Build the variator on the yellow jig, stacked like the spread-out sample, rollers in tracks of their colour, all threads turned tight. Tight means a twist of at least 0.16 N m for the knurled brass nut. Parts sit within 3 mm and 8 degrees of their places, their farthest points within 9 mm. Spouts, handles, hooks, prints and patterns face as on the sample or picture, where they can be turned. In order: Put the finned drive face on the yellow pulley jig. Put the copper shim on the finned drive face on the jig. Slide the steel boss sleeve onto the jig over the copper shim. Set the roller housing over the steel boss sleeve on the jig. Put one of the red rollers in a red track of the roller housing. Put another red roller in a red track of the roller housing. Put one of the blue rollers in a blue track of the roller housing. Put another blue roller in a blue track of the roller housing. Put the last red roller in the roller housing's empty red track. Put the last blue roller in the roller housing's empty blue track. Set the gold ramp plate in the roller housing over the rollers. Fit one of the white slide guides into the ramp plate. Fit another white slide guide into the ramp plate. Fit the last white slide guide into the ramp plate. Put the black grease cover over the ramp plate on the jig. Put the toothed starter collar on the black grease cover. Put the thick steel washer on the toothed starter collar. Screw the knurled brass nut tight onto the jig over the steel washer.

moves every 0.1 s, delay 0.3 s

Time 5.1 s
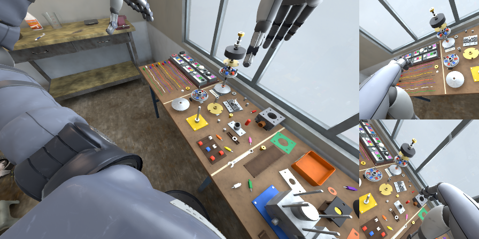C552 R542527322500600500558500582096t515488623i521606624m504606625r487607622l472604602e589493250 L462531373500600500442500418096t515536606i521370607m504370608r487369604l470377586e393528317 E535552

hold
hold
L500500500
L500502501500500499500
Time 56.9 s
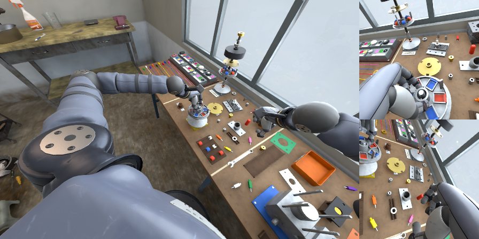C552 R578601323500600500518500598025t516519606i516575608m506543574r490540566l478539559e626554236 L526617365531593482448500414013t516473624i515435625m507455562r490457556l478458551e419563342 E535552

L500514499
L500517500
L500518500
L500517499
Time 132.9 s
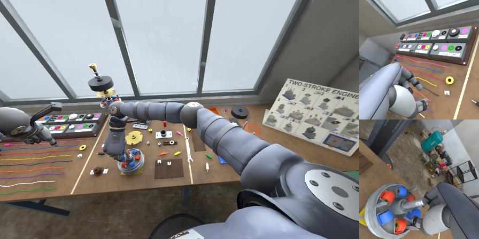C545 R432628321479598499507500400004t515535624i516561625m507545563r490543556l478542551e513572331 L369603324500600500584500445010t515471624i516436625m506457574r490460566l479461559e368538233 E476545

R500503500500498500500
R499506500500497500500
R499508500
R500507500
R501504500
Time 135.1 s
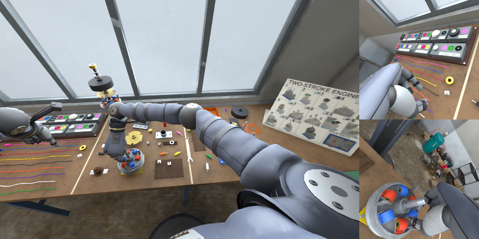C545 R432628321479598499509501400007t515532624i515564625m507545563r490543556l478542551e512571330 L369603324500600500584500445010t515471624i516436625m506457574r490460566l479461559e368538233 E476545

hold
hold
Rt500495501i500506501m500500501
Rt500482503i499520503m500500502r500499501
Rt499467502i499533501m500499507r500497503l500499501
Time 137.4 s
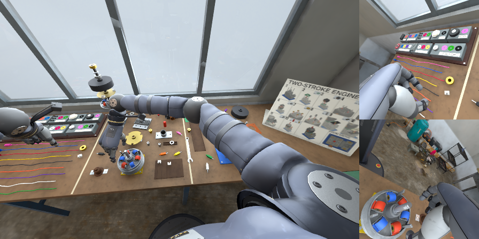C545 R432618324490599500472497404041t515509618i515586621m506543574r490541566l478539560e516567334 L368603324500600500584500445010t515471624i516436625m506457574r490460566l479461559e368538233 E476545

R499516537494534492500t500503498i500497498e504502501
R499514535493534494500e505505501
R500515533491534495500t500503499i500498499m500500499r500500499l500501499e507509500
R500514533490534497500t501500500i500499500m500501500r500500501e508509501
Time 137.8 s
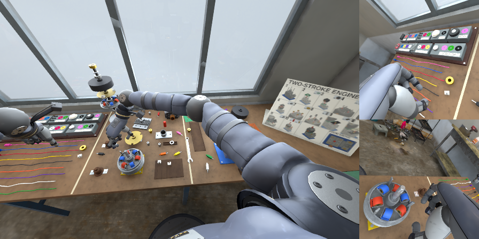C545 R432623339503600494428498431025t516519606i516574607m506543574r490541566l478539560e518567334 L369603324500600500584500445010t515471624i516436625m506457574r490460566l479461559e368538233 E476545

R500514532490535498500t500502500i500497500m500500499r500500499e510508502
R500516529490534497500t500501501i500500501m500500501r500500501l501500500e509509500
R501519522491533497500t500501500i500498500m500500499r500499500e511509502
R501522513492530498500i500501500m500500501r500500501e514509503
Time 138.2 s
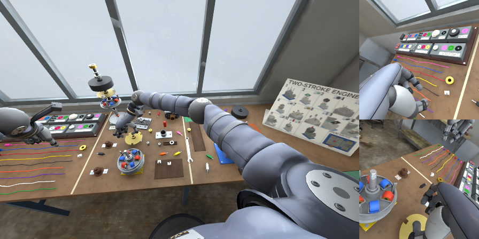C545 R431629353502597477403496476023t517520606i517573607m506544574r490541566l478540559e521571335 L369603324500600500584500445010t515471624i516436625m506457574r490460566l479461559e368538233 E476545

R501520506495519499500
R500515502
R500509499500501500500
hold
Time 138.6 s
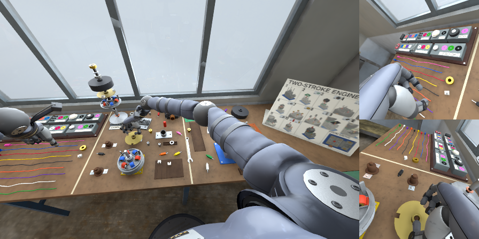C545 R431638359494594467401500517022t516521606i517573607m506543575r490540566l479539559e525575335 L368603324500600500584500445010t515471624i516436625m506457574r490460566l479461559e368538233 E476545

R500500500m500500499
hold
hold
R500505500
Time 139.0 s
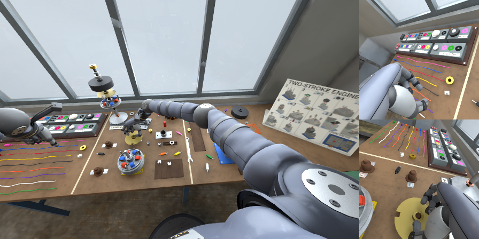C545 R431640359494594466402500518022t517521606i517573607m506543575r490540566l479539559e525576335 L369603324500600500584500445010t515471624i516436625m506457574r490460566l479461559e368538233 E476545

R500510500
R500511500
R500509500
R500505500
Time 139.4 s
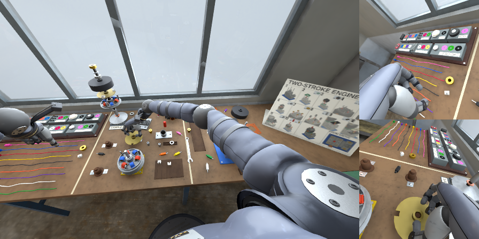C545 R431642359494594467402500518022t517521606i517573607m506543574r490540566l479539559e524577334 L369603324500600500584500445010t515471624i516436625m506457574r490460566l479461559e368538233 E476545

R500502500
hold
hold
Rt500504500i500496500
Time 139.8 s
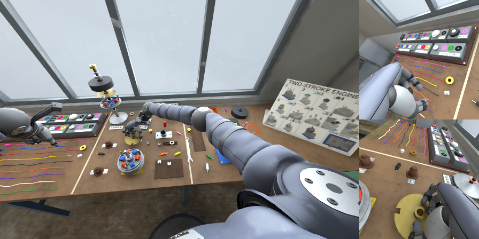C545 R431645359494594467402500518022t517521606i517573607m506543574r490540566l479539559e523579333 L369603324500600500584500445010t515471624i516436625m506457574r490460566l479461559e368538233 E476545

Rt501505500
Ri501495500
Ri500495500
Rt500501500i500495500
Rt500502500i501495500
Rt500503500i501495500
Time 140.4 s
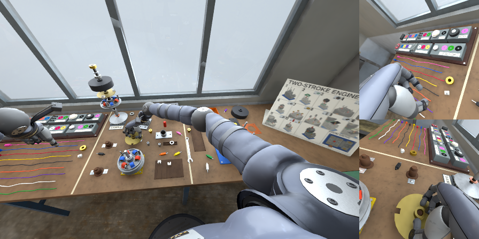C545 R431645359494594467402500518015t517526606i517568607m506543574r490540566l479539559e523579333 L369603324500600500584500445010t515471624i516436625m506457574r490460566l479461559e368538233 E476545

Rt500501500i501495500
Rt500503498i500497498r500500499
Rt501511495i502490494m500500498r500500497l500500498
Rt502519491i503483489m500500497
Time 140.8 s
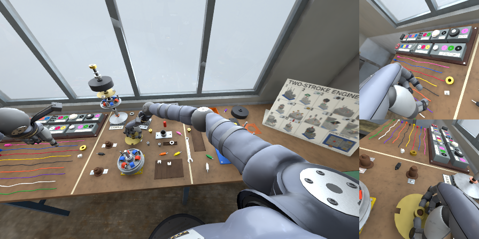C545 R431645359494594467402500518011t517528607i518563608m506543574r490540566l479539559e523579333 L369603324500600500584500445010t515471624i516436625m506457574r490460566l479461559e368538233 E476545

Rt502520490i504481488m500500497r500500497l500500497
R500499500t502521490i503479487m500500497r500500497
R500493500m500500497r500500497l501501498
R500486500t502521489m500500497r500500497l501501498
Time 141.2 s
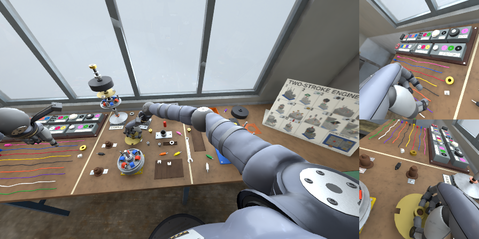C545 R431645359494594467402500518009t518529606i520563608m506543571r490540564l479540557e523579333 L369603324500600500584500445010t515471624i516436625m506457574r490460566l479461559e368538233 E476545

R500473500m500500497r500500497l500501498
R501462500
R501452500m500500497r500501497l500500498e509471512
R501447498e510468511
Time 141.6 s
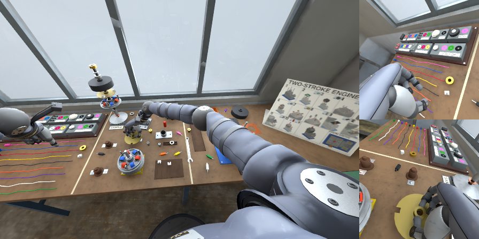C545 R431641359494594467402500518009t518529607i518563608m506543568r490540560l479540554e525576335 L369603324500600500584500445010t515471624i516436625m506457574r490460566l479461559e368538233 E476545

R502450487m500501498l500501498e516469510
R505458474
R509473461m500501499r499501499
R511487451
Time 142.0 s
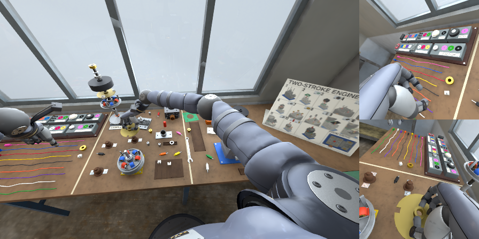C545 R431620358493594467402499518009t518529607i518563608m506544564r490541557l479541552e531563339 L369603324500600500584500445010t515471624i516436625m506457574r490460566l479461559e368538233 E476545

R512494446e521481504
R511496446499500500500
R510501452
R508507460
